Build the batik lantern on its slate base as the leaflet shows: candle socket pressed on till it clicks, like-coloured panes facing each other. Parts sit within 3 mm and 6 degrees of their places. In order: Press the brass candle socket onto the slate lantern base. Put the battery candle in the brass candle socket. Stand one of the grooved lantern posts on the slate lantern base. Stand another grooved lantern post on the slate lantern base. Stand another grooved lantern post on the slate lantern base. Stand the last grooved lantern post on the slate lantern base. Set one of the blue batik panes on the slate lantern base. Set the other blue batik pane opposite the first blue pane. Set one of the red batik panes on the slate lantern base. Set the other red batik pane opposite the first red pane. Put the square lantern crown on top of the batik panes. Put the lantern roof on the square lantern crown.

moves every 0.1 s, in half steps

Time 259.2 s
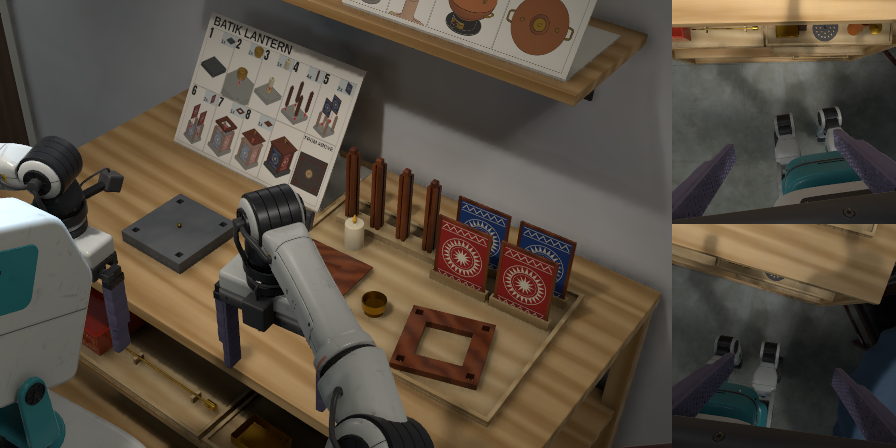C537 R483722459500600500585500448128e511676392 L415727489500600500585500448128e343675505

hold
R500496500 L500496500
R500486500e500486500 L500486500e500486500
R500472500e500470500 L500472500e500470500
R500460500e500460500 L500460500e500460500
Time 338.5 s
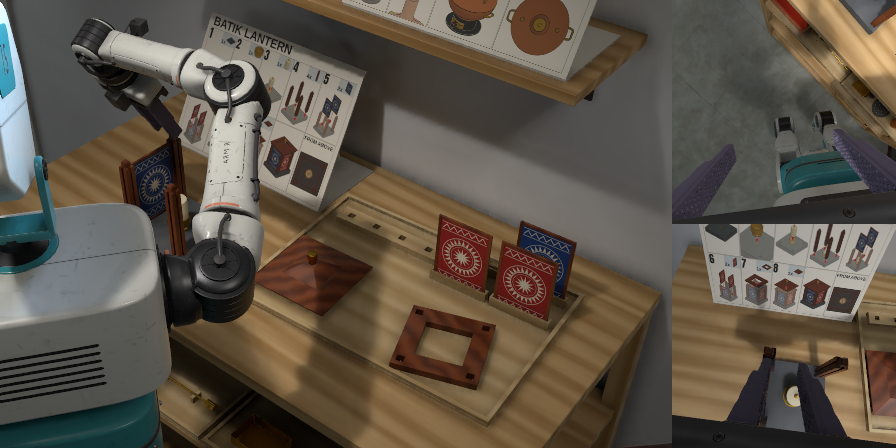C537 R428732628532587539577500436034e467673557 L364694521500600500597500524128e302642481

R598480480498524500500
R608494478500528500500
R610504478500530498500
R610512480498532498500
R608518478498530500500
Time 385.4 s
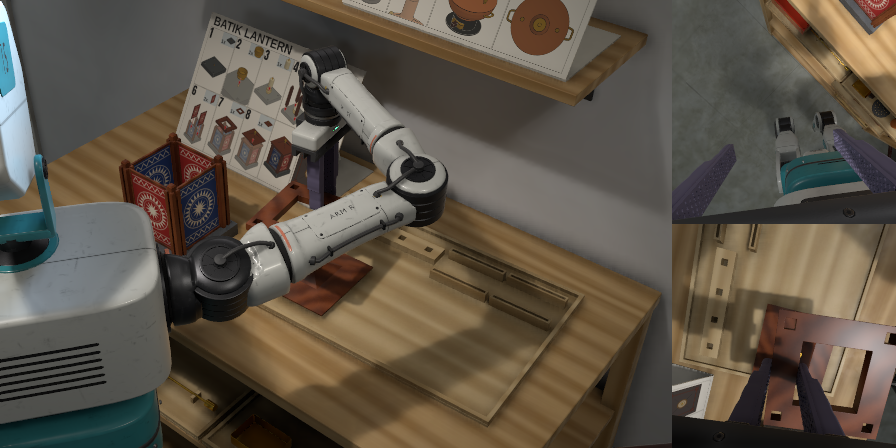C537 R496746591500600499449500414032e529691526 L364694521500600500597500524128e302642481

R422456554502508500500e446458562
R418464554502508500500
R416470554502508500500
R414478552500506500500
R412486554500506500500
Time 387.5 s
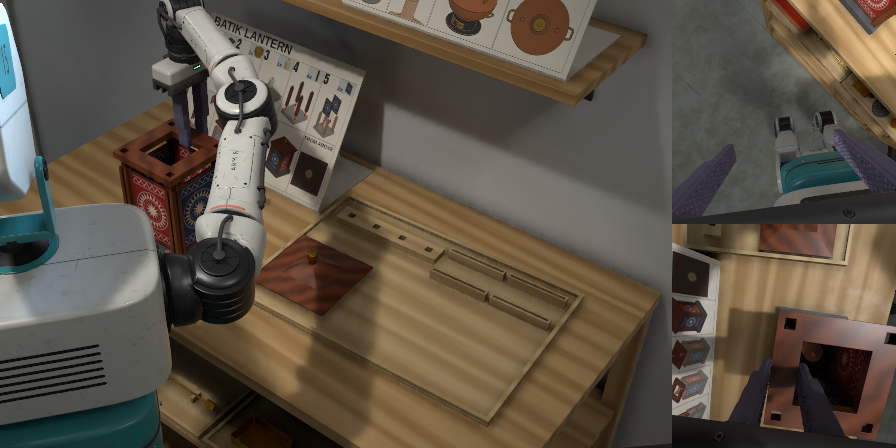C537 R437739628500600500437500422032e469683560 L364694521500600500597500525128e302642481

R500510500
R500516498
R500518498
R500516500
R500514500
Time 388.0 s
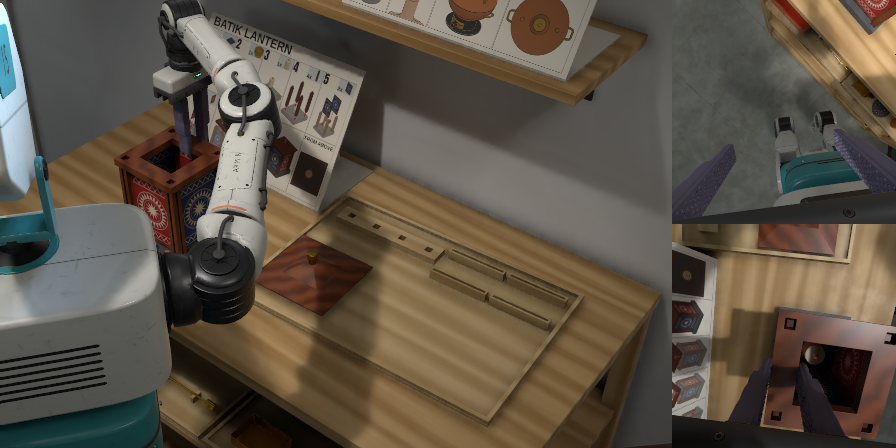C537 R437744628500600500437500422032e470684561 L364694521500600500597500525128e302642481

R500508500
hold
hold
R500502498500500500515
hold
R500502500
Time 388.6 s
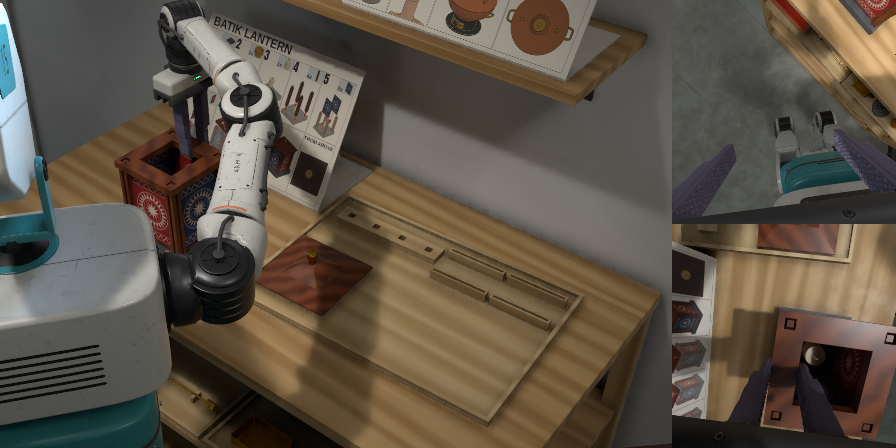C537 R437744628500600500437500422032e471685561 L364694521500600500597500525128e302642481

hold
hold
hold
R500490500
R500472500
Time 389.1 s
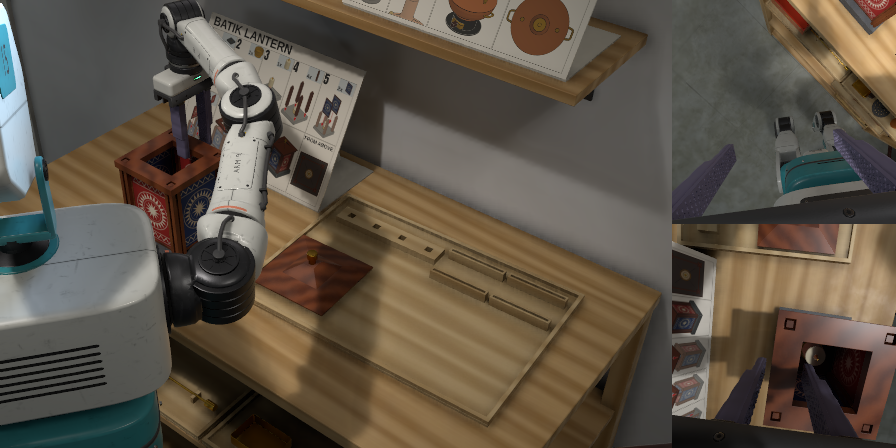C537 R437744628500600500437500422047e470685561 L364694521500600500597500524128e302642481

R506466494
R518472486
R540478470
R562478452
R578480440e612480464
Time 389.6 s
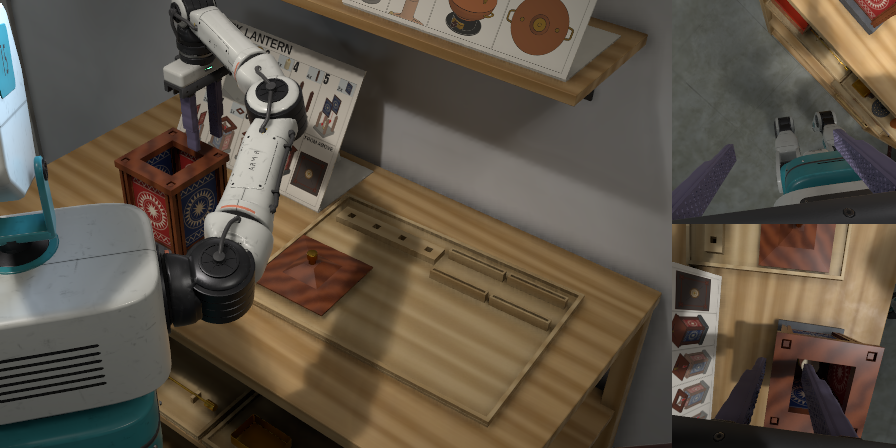C537 R445736621501600501437501422047e483680557 L364694521500600500597500525128e302642481

R584484434
R584494432
R586506432
R582522434
R576542438
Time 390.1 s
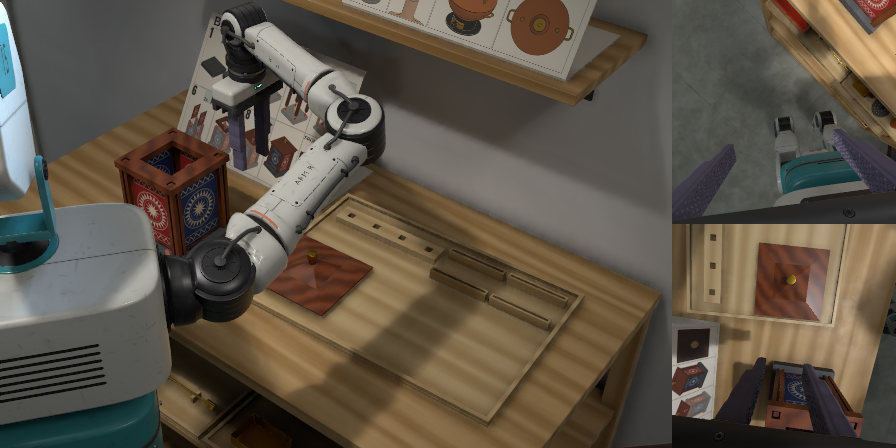C537 R468736604500600501437501422047e512681543 L364694521500600500597500525128e302642481

R570558444
R566570450
R562578454
R558582458
R552578464
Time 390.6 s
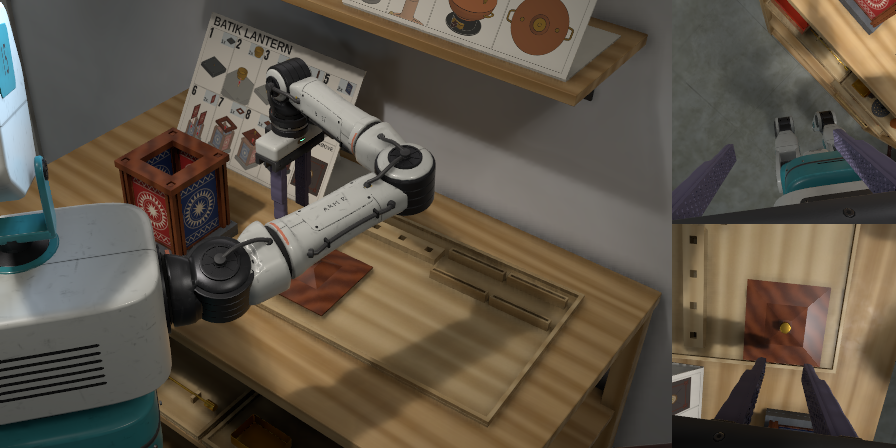C537 R485755590500600501437501422047e528692528 L364694521500600500597500525128e302642481

R544570470
R532556478
R520538486
R508522494
R502510498
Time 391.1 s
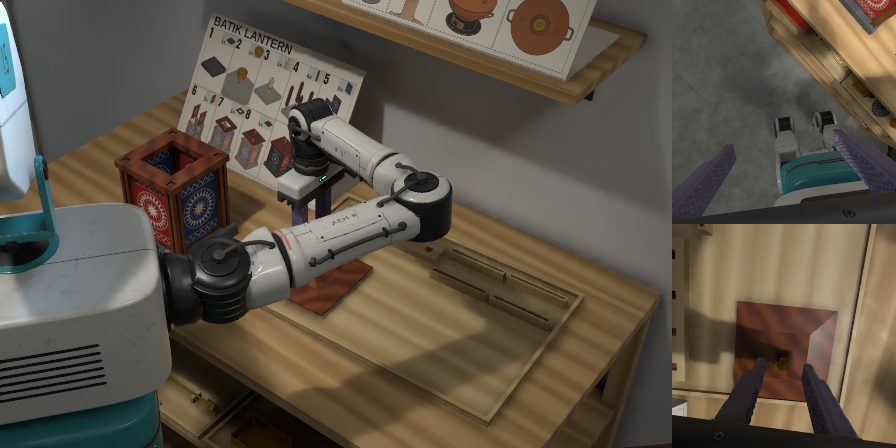C537 R493769585500600500437500422047e533697521 L364694521500600500597500525128e302642481

hold
hold
R502518502
R502536504
R502538502
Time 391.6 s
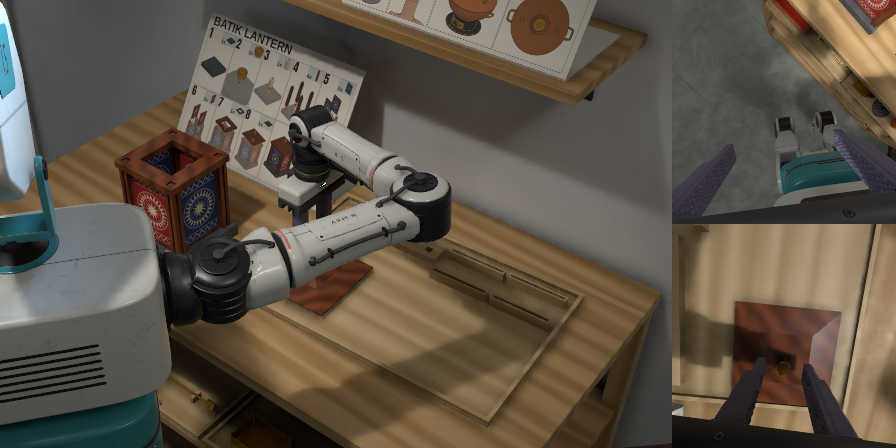C537 R493773585500600500437500422047e532698521 L364694521500600500597500524128e302642481

R500530502
R500516500
hold
hold
hold
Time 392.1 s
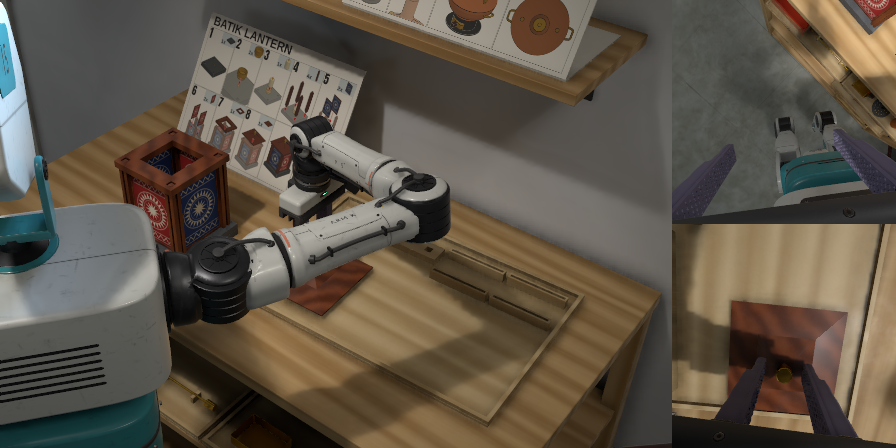C537 R494777585500600500437500422047e532699522 L364694521500600500597500524128e302642481

R498500500500502500460
R498500500500502500460
R500500500500500500460
hold
hold
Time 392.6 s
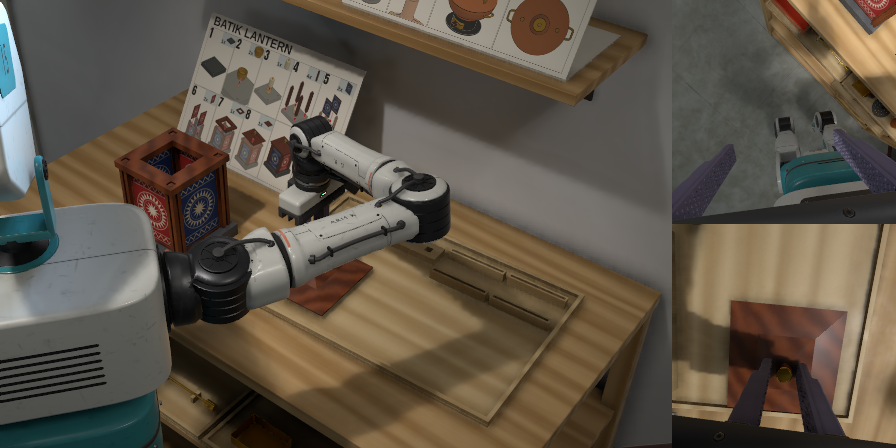C537 R493777585500600500437500423022e532699522 L364694521500600500597500524128e302642481

R500500500500500500467
hold
hold
R500490500
R500470500
R494442504e496482502
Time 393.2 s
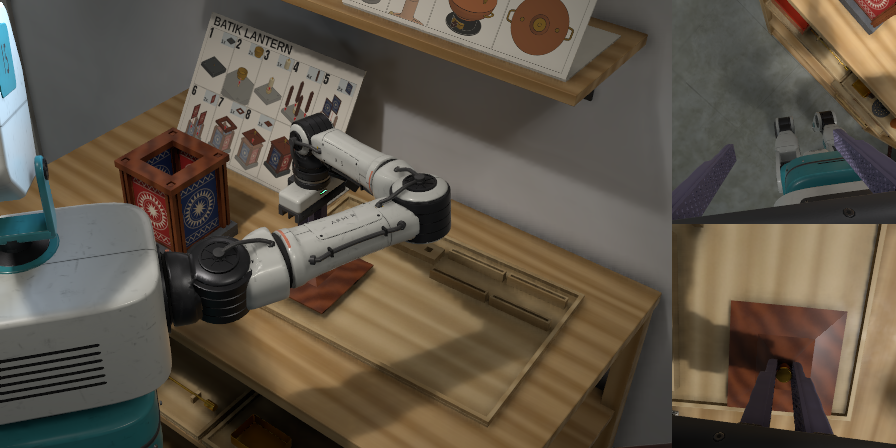C537 R493774585500600500437500423019e533698521 L364694521500600500597500525128e302642481

R484418504
R472406508
R460406510498502500500
R452408516
R446412520
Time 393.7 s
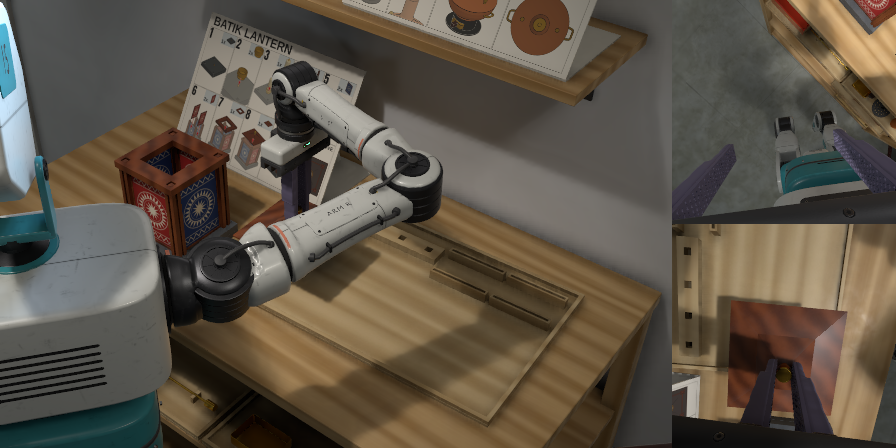C537 R485751588500600499436500423019e528691527 L364694521500600500597500525128e302642481

R442416524500502500500
R438420528
R432428532e444450546
R424438536502502500500
R418450542
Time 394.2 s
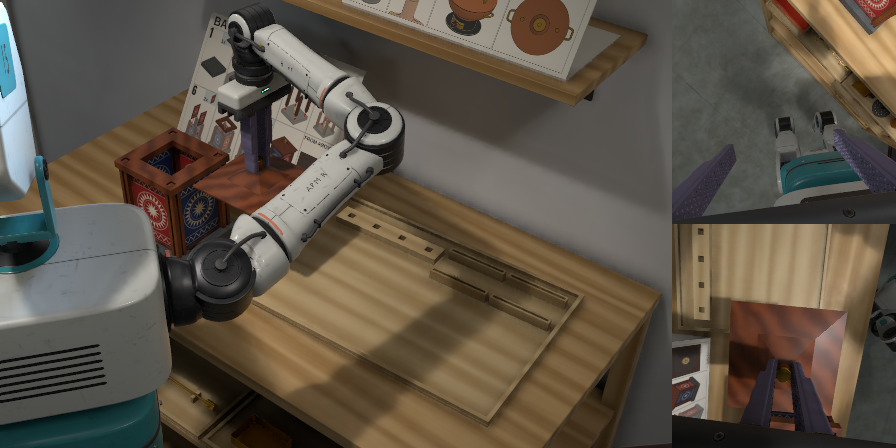C537 R467730596500600499435499424019e514679540 L364694521500600500597500524128e302642481

R414466544
R410480546
R408490548502502500500
R408498548
R412502548
